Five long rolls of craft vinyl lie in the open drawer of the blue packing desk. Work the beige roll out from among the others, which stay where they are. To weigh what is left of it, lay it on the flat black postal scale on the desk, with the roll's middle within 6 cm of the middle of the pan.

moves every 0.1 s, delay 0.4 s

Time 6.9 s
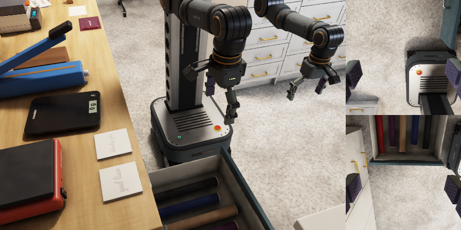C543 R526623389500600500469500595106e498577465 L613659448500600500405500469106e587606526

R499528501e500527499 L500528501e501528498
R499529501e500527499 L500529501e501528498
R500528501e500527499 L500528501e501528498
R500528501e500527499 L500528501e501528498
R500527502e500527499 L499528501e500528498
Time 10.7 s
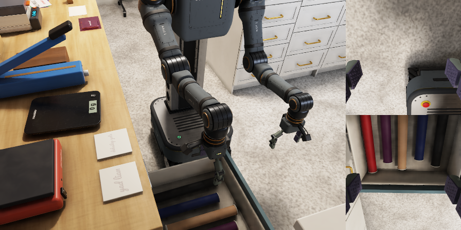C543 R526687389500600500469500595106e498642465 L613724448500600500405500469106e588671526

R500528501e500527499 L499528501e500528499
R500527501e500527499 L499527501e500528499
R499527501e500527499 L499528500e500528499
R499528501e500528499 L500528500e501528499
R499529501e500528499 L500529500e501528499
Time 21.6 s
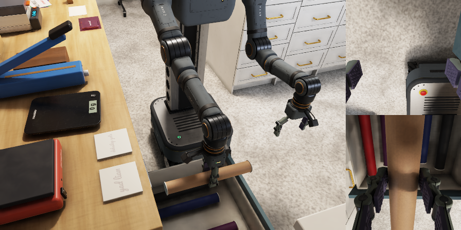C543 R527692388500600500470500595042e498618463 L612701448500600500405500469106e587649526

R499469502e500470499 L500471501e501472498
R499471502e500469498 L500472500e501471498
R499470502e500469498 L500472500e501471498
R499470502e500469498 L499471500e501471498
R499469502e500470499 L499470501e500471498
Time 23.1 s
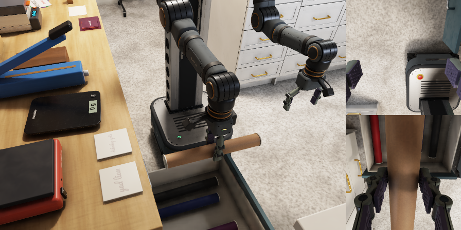C543 R527657388500600500470500595042e498586464 L613667448500600500405500469106e588616526

R499470502e501468498 L500471501e501471498
R499470502e501468498 L500471501e501471498
R499469502e501468498 L500470501e501471498
R499470503e501468498 L500472501e501471498
R500469502e501468498 L500471501e501471498
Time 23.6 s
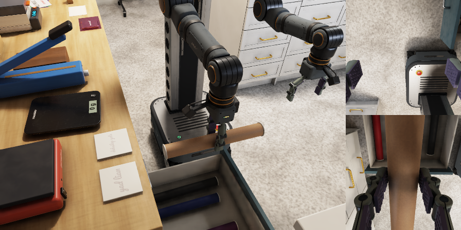C543 R527646388500600500470500595042e498575464 L613656448500600500405500469106e587604526

R499470503e501468498 L500472501e501471498
R500470502e501468498 L499471501e501471498
R499471502e501468498 L499472501e501471498
R499472502e501467497 L499473502e500472498
R499475503e501466496 L500476502e501472499
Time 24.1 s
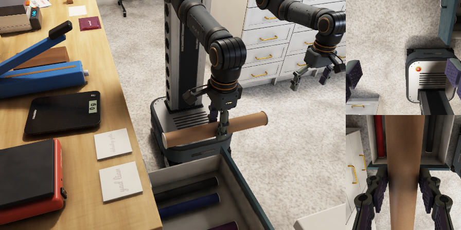C543 R527635388500600500470500595042e498563464 L613644448500600500405500469106e588593526

R499479502e501469496 L500481501e501475498
R499485502e501476496 L500486501e501482498
Re501486497 Le501490498
hold
hold
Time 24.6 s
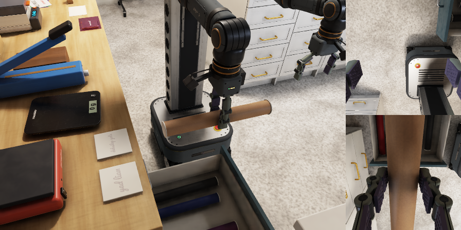C543 R527624388500600500470500595042e498551464 L613634448500600500405500469106e587582526

R499497503
hold
hold
hold
R494501504500502500500
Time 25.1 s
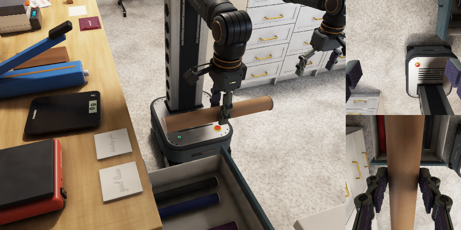C543 R527622388500600500470500595042e498549463 L613631448500600500405500469106e587580526

R485506506500503500500
R468508510500506500500
R452507512500507500500
R439504514500509500500
R432501514500510500500
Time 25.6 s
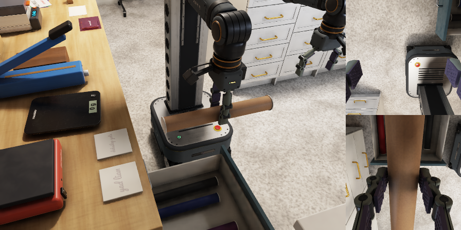C543 R525623388500600500471500596042e497551464 L613631448500600500405500469106e587580526

R429499514500510501500
R429498513501510501500
R430498513501510501500
R430499513501511500500
R430499513500511500500
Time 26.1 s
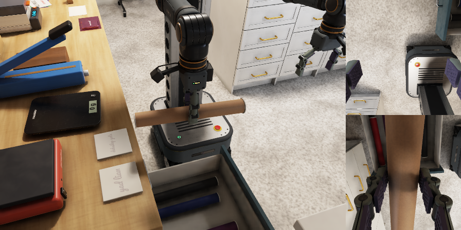C543 R502625393501600499483501599042e482567473 L613631448500600500405500469106e588580526

R429498513500511500500
R429497513500510501500
R430497513500510501500
R430498514501511501500
R430498514500511500500
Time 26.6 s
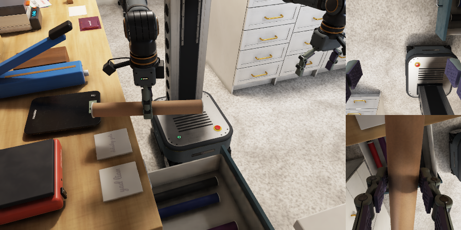C543 R474626397501600500498501600042e461571479 L613631448500600500405500469106e588580526

R430498514500511500500
R430497515500510501500
R431497516500509501500
R431497516500508501500
R434497516500505501500
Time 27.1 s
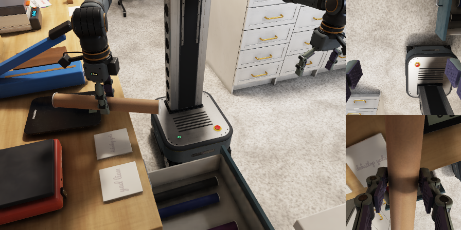C543 R445626402501600500513500599042e441566484 L612631448500600500405500469106e588580526

R439497515
R451497513
R464497510
R480497507
hold
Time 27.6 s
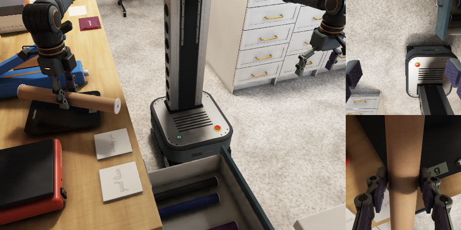C543 R417626407501600500523500597042e427558488 L612631448500600500405500469106e588580526

hold
hold
hold
hold
hold
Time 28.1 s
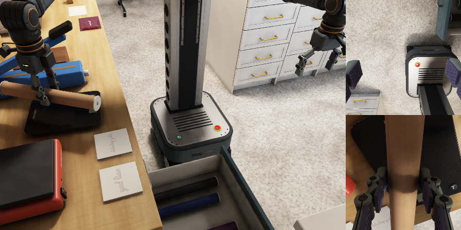C543 R407626410500600500523500597042e423555489 L612631448500600500405500469106e588580526

hold
R502497502
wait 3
R500505502
R500513502
R500523502
R501529501499500500500
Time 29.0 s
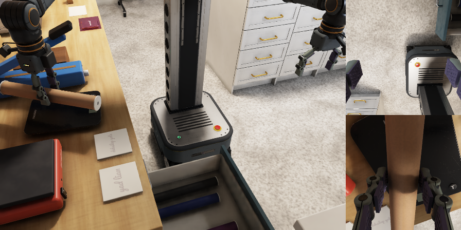C543 R408625410500600500523500597042e423555489 L612631448500600500405500469106e588580526

R501527501
R501522502
R501514502
R500510502
R501506502
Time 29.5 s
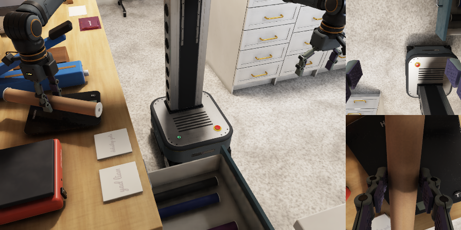C543 R408635410500600500523500597042e428558486 L612631448500600500405500469106e588580526

hold
hold
hold
R501502502500500500526
hold
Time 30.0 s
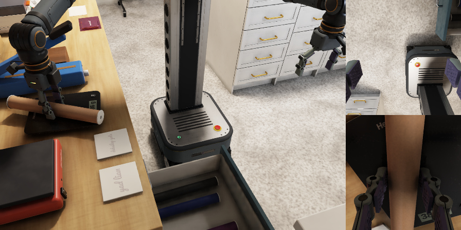C543 R407639410500600499523501597042e430559485 L613631448500600500405500469106e588580526

hold
hold
hold
hold
R501495502500500500504
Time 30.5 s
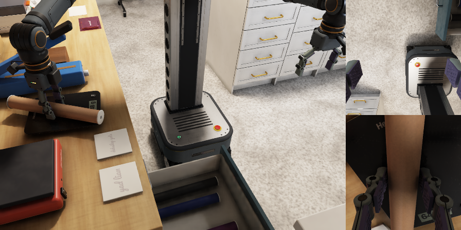C543 R408640410500600499523500597050e430559485 L612631448500600500405500469106e588580526

R501487501
R501476501500501500522
R503459500
R507445501500500500529
R514436499
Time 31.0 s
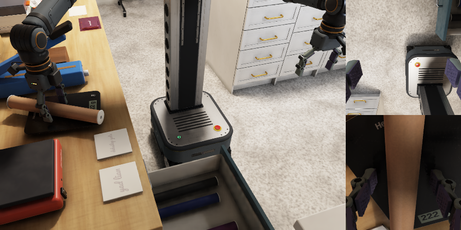C543 R408639410500600499523500597072e430559485 L612631448500600500405500469106e588580526

R519436499
R520446498
R516459499
R510475499
hold
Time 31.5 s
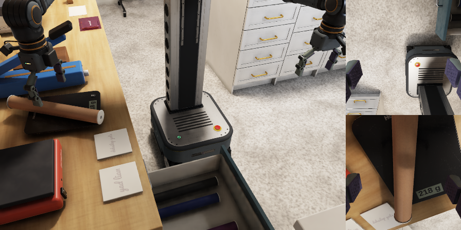C543 R411619409500600499523501597106e421553490 L612631448500600500405500469106e588580526

hold
hold
hold
R501498502
hold
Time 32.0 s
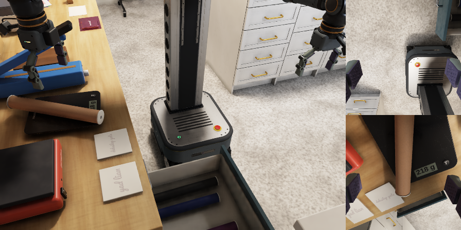C543 R415609408500600499523501597106e419550490 L612631448500600500405500469106e588580526

hold
hold
hold
hold
hold
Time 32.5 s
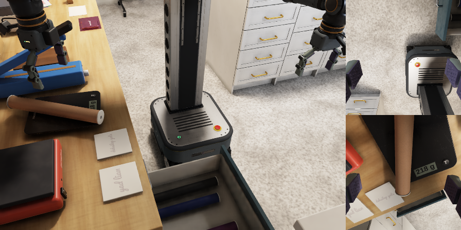C543 R415609408500600500523500597106e419550490 L612631448500600500405500469106e588580526

hold
hold
hold
hold
hold
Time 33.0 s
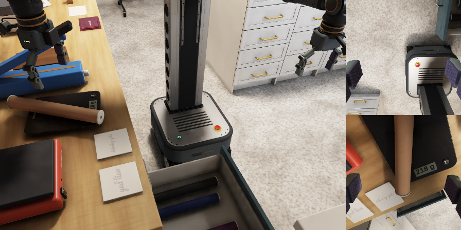C543 R415609408500600500523500597106e419550490 L612631448500600500405500469106e588580526

done
